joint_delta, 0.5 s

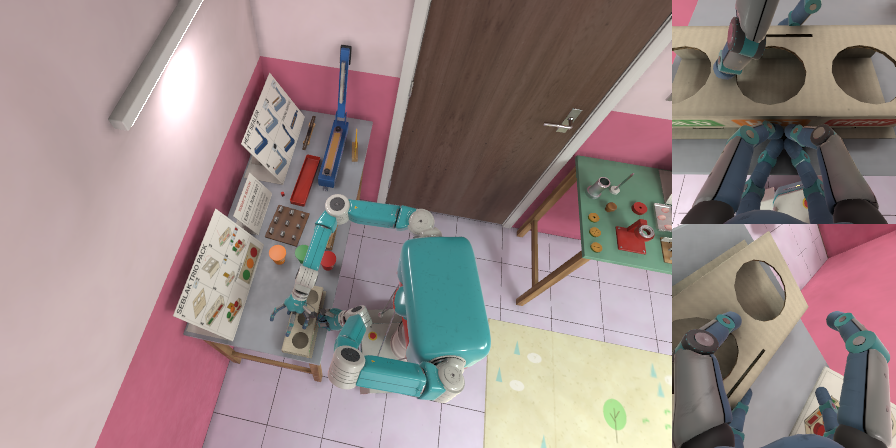R joints 82 37 -74 91 73 -45 82, 555 24 78, 36 58 -73, 93 -20 31, 111, tips 0 -62 122, 62 0 123, 0 63 123, -63 0 123. L joints 112 20 -115 119 -140 67 86, 434 3 15, 68 -16 -72, 33 -81 49, 6, tips 0 11 123, 10 0 123, 0 -9 123, -9 0 122. Torso joints 350. Base. Camera 398 407 1625, -2 -46 -89, -100 3 1

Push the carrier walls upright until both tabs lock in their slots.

R497497491508462501528501t500499500i500500499m500500500r501500501 L493495494497482508509515t500504502i500500500m500489505r488500505 B500500500
